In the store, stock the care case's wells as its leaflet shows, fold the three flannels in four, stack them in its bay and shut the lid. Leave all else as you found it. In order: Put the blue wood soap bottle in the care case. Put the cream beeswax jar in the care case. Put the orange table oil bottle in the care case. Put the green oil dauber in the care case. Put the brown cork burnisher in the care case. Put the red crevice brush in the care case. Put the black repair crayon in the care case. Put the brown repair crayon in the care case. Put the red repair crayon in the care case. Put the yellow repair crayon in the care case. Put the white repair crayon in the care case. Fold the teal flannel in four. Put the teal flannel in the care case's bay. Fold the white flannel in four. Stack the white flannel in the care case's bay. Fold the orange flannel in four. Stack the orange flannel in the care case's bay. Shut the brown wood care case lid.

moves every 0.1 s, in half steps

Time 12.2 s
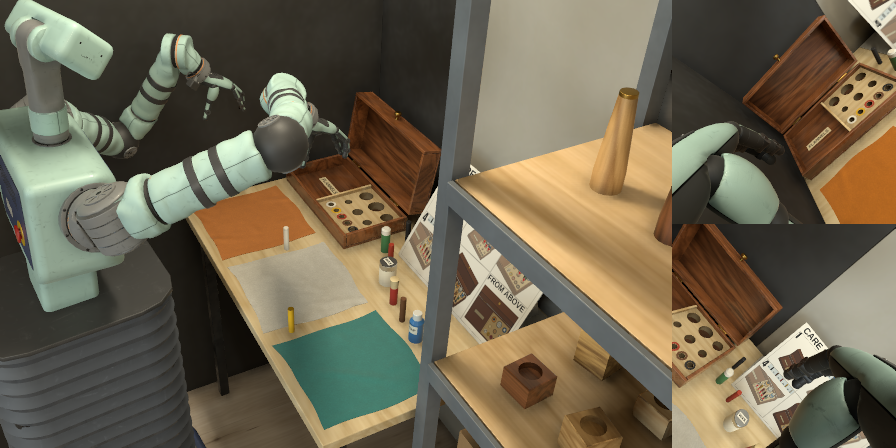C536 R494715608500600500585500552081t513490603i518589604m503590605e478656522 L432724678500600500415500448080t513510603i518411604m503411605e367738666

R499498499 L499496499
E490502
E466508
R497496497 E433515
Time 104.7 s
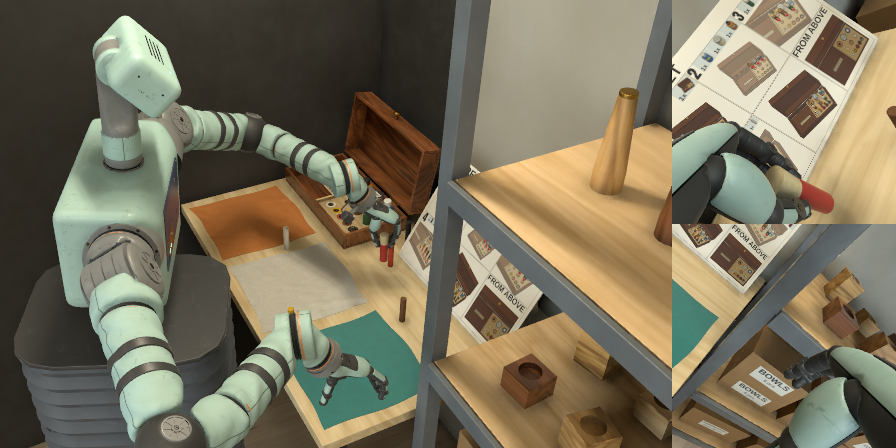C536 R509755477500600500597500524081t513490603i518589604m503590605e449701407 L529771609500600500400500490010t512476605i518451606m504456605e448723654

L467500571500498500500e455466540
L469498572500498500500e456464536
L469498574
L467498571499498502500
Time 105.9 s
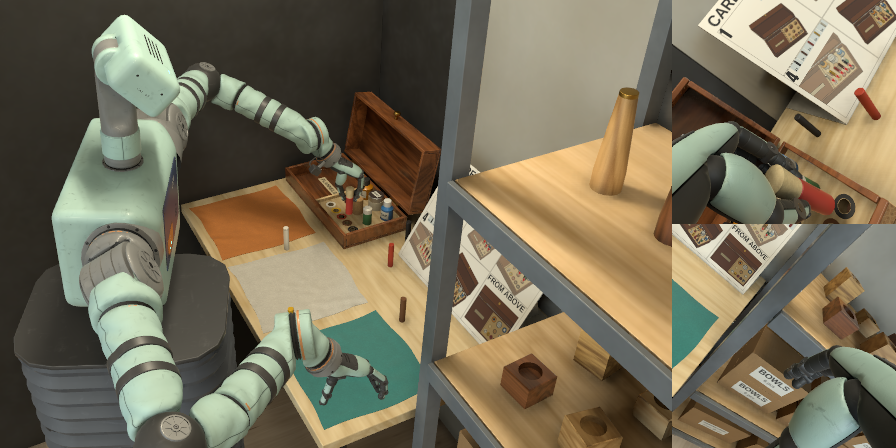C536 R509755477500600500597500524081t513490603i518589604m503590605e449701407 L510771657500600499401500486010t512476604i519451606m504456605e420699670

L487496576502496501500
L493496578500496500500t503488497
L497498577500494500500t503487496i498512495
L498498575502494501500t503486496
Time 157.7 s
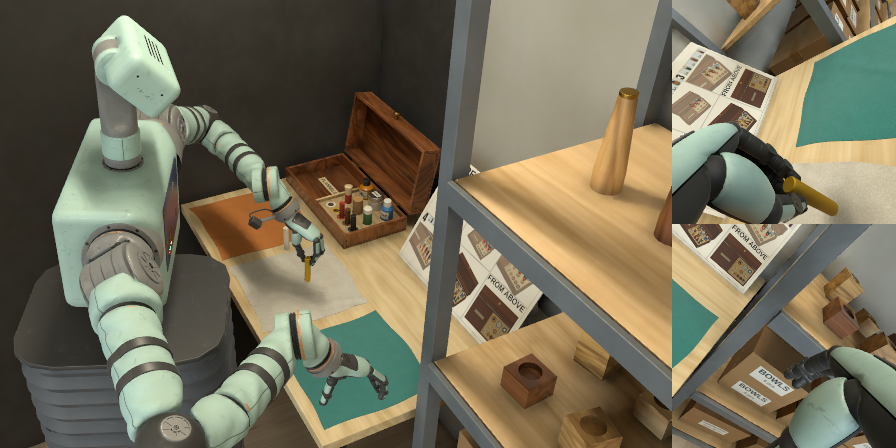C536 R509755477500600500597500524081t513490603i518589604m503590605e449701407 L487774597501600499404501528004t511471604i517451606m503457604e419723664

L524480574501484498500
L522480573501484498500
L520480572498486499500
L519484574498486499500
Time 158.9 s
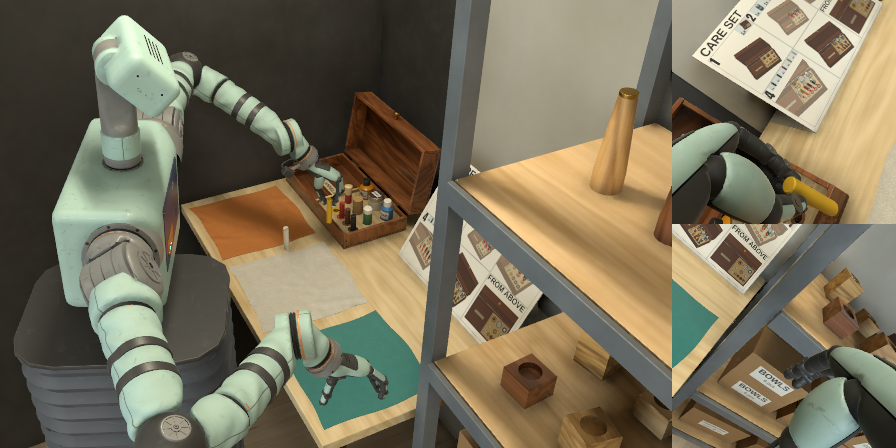C536 R509755477500600500597500524081t513490603i518589604m503590605e449701407 L498768648503600497400503494004t511471604i517451606m503457604e410693671

L507496578501486498500
L508498577501486498500t504489497i500512496
L508498577500484500500
L508498577500484500500
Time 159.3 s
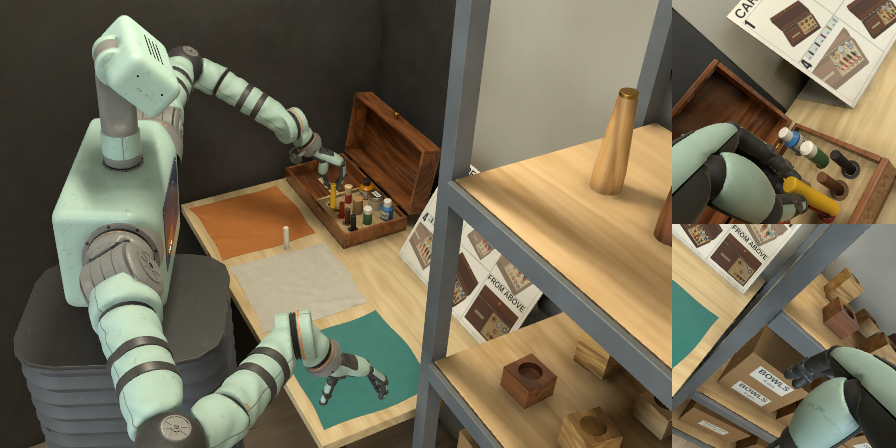C536 R509755477500600500597500524081t513490603i518589604m503590605e449701407 L500768665504600497402503482004t512471604i518451606m503457604e411690671

L506502574501486498500
L506520551501490498500
L504538527
L502538511
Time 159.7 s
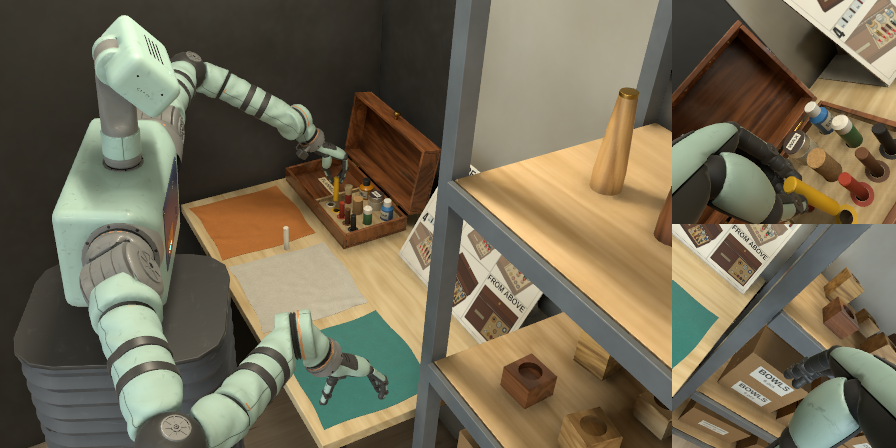C536 R509755477500600500597500524081t513490603i518589604m503590605e449701407 L502773677505600497403504475004t512471604i518451606m503457604e412695671

L501530503
L501514498
L499502497
hold
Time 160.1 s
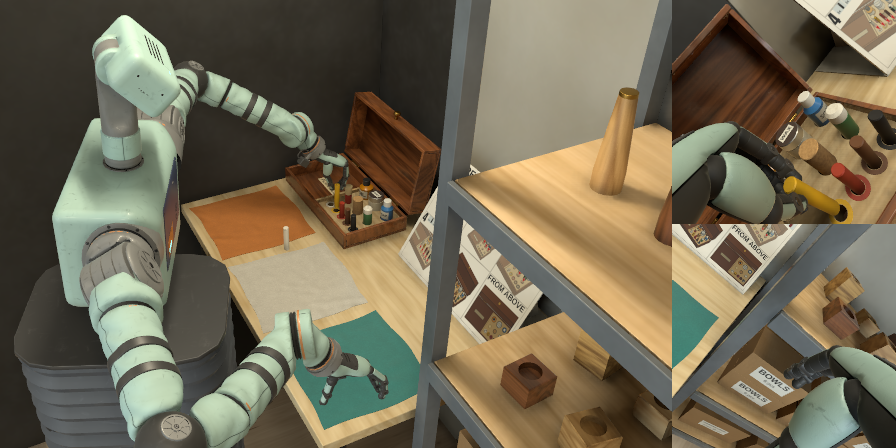C536 R509755477500600500597500524081t513490603i518589604m503590605e449701407 L502778677505600497403504475004t512471604i518451606m503457604e413699670

hold
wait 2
L497496497
Lt505489496i499512495
L499496497
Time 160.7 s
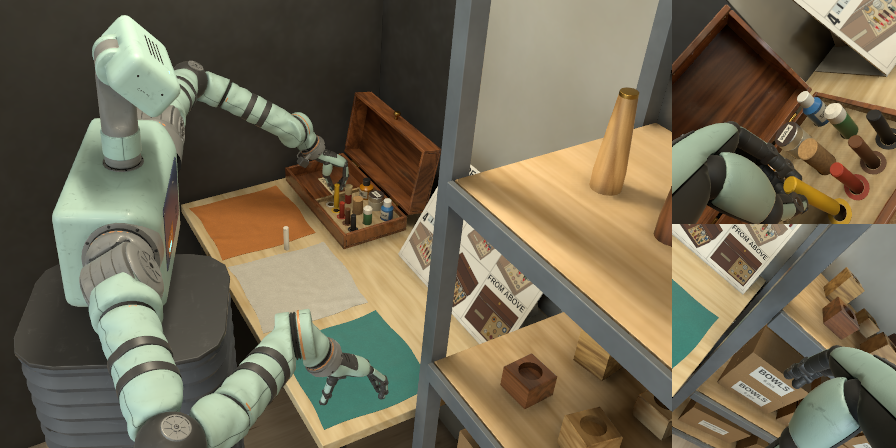C536 R509755477500600500597500524081t513490603i518589604m503590605e449701407 L502778677505600497403504475004t513471604i519451606m503457604e413699670

hold
hold
hold
L498500499
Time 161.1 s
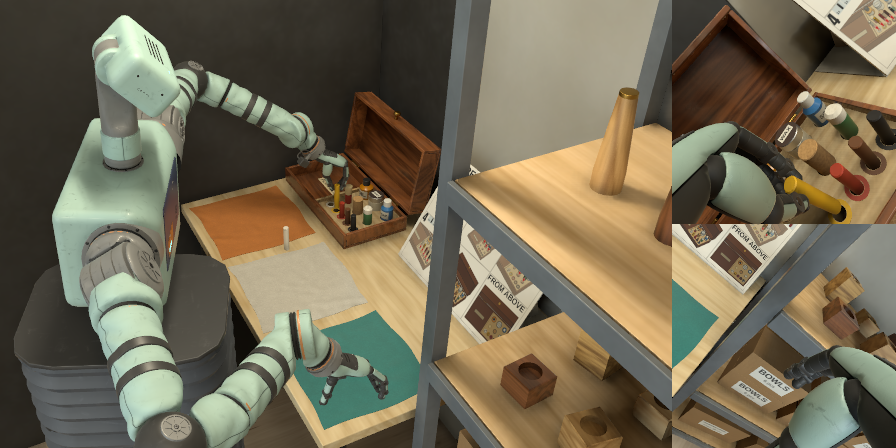C536 R509755477500600500597500524081t513490603i518589604m503590605e449701407 L502778677505600497403504475004t513472604i519451606m503457604e413699670

L497504501502500501500
L496506501
L496504499504498499500
L498502499
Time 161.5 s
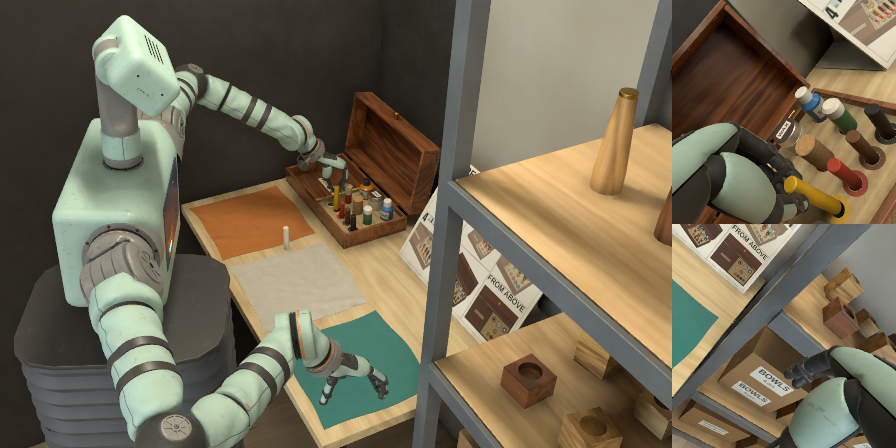C536 R509755477500600500597500524081t513490603i518589604m503590605e449701407 L502780677505600499403505475004t513472604i519451606m503457604e413701670

L498502499
L498502499
L498502499
L498502499
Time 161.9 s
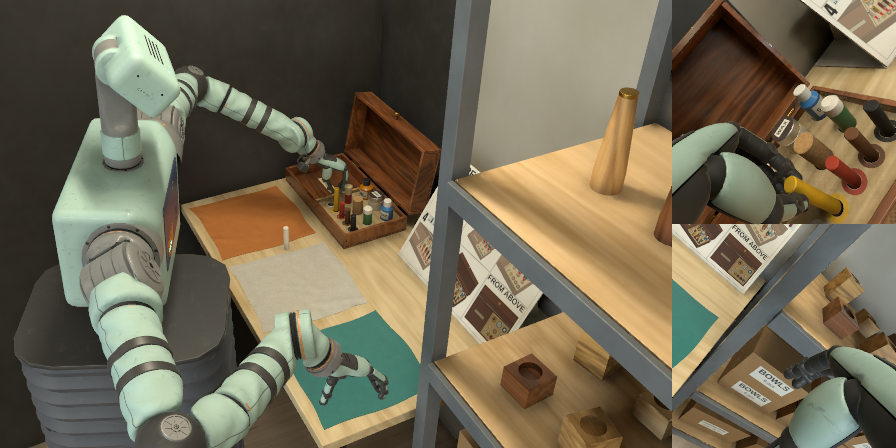C536 R509755477500600500597500524081t513490603i518589604m503590605e449701407 L502781678505600499403505475004t513472604i519451606m503457604e413702670

L498502499
L498502499
L498502499
L498504499
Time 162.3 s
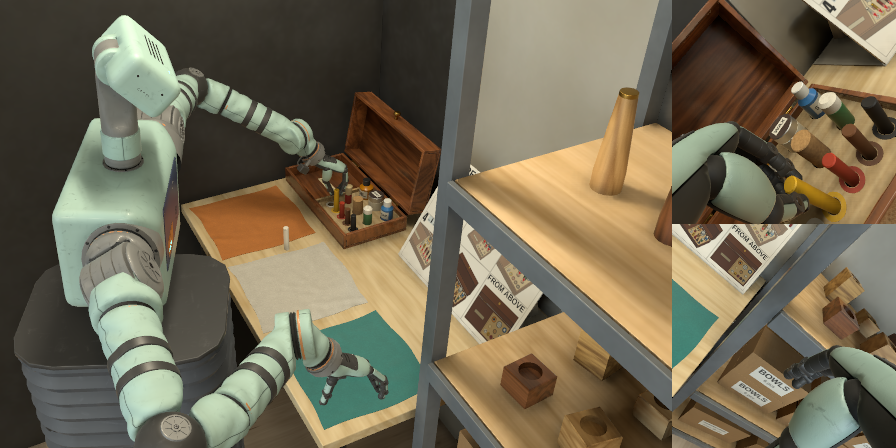C536 R509755477500600500597500524081t513490603i518589604m503590605e449701407 L502782678505600499403505474004t513472604i519451606m503457604e413703670

L498506499
L499506497
L499506497
L498508499
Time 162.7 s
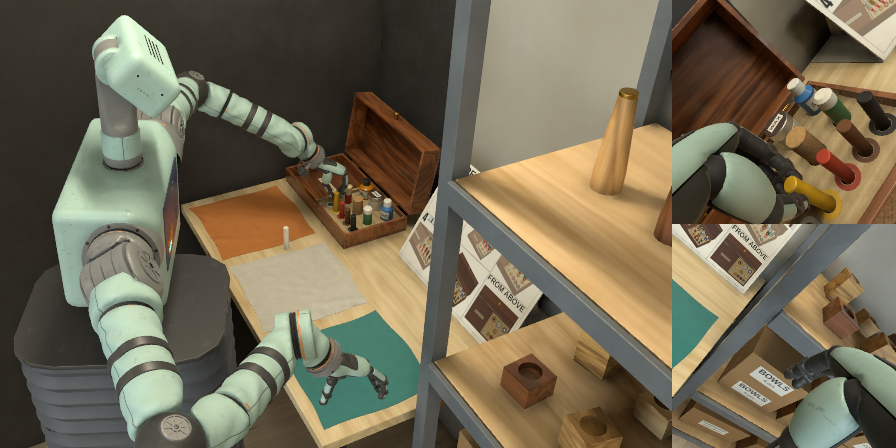C536 R509755477500600500597500524081t513490603i518589604m503590605e449701407 L502785678505600499403505475004t513472604i519451606m503457604e413705670

L498508499
L498504499
L498502499
L499502497
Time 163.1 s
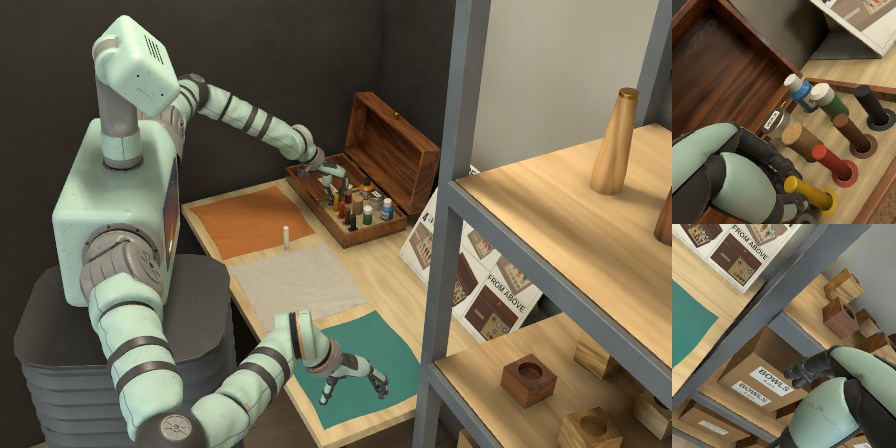C536 R509755477500600500597500524081t513490603i518589604m503590605e449701407 L502786678505600500403505475004t513472604i519451606m503457604e413707669

L499502497
L498502499
L498500499
L498500499
hold
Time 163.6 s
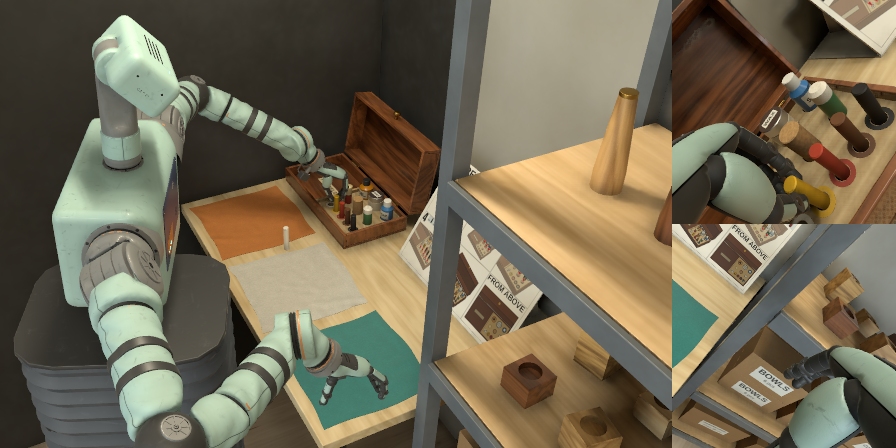C536 R509755477500600500597500524081t513490603i518589604m503590605e449701407 L502787678505600499403505475004t513472604i519451606m503457604e413708669

L496500499
hold
L498500499
hold
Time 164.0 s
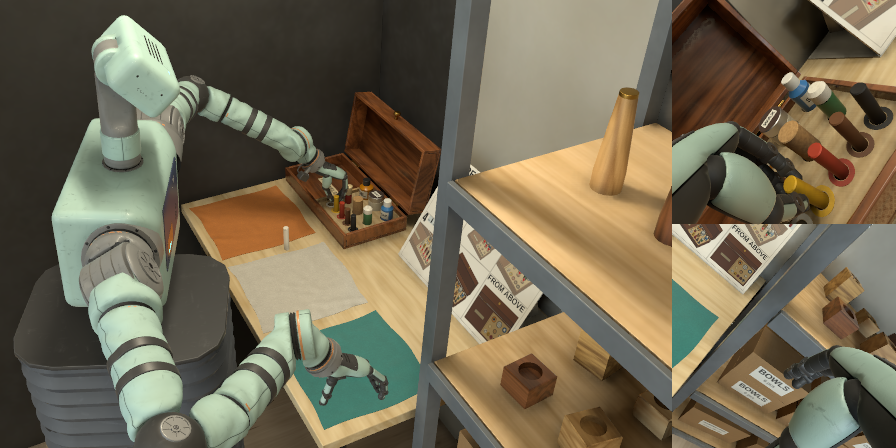C536 R509755477500600500597500524081t513490603i518589604m503590605e449701407 L502787677505600500403505475004t513471604i519451606m503457604e413708669

Lt503491498i498509497
Lt501497499i499503499
Lt500501500i500499500m500499500
Lt500501500i501499500m500498500
